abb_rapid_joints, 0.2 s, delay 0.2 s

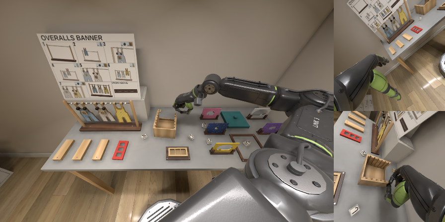R joints 77 84 -80 118 87 -52 2, 425 -321 137, -1 0 -100, 85 52 -1, 4, tips 18 33 106, 18 59 108, 6 45 63, -10 43 56, -22 41 51. L joints 137 107 -108 104 106 -89 -32, 327 482 240, 0 -1 -100, -81 58 -1, 96, tips 15 12 123, 21 -106 124, 4 -106 125, -13 -107 122, -28 -104 102. Torso joints 440. Base. Head -30 44. Camera 92 -40 563, 63 -36 -69, -49 -87 0
T_ROB_R: MoveAbsJ [77.5,84.4,-79.8,117.9,86.7,-52.1,2.2], vmax, fine, tool0;
T_ROB_R: g_MoveTo 3.6;
T_ROB_R: Set_thumb [17.9,33.4,105.8];
T_ROB_R: Set_index [18.2,59.2,108.5];
T_ROB_R: Set_middle [6.1,44.9,62.6];
T_ROB_R: Set_ring [-10.2,42.6,55.8];
T_ROB_R: Set_little [-21.9,41.4,51.0];
T_ROB_L: MoveAbsJ [136.8,106.6,-107.7,104.2,106.1,-88.6,-31.9], vmax, fine, tool0;
T_ROB_L: g_MoveTo 96.0;
T_ROB_L: Set_thumb [15.0,12.0,123.1];
T_ROB_L: Set_index [21.1,-105.6,124.2];
T_ROB_L: Set_middle [4.0,-106.2,125.3];
T_ROB_L: Set_ring [-12.5,-106.9,121.5];
T_ROB_L: Set_little [-28.1,-104.4,102.2];
Set_torso [439.8];
Set_base [0.0,0.0,0.0];
Set_head [-29.6,44.0];

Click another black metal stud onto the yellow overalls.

T_ROB_R: MoveAbsJ [83.2,68.8,-86.5,134.6,57.9,-64.9,53.3], vmax, fine, tool0;
T_ROB_R: g_MoveTo 0.0;
T_ROB_R: Set_thumb [17.9,38.4,103.2];
T_ROB_R: Set_index [19.5,51.7,104.4];
T_ROB_R: Set_middle [6.1,44.9,62.5];
T_ROB_R: Set_ring [-10.4,42.7,55.7];
T_ROB_R: Set_little [-21.3,40.7,51.1];
T_ROB_L: MoveAbsJ [136.7,106.7,-107.9,104.3,106.0,-88.3,-32.0], vmax, fine, tool0;
Set_torso [441.3];
Set_base [0.0,-0.1,0.0];
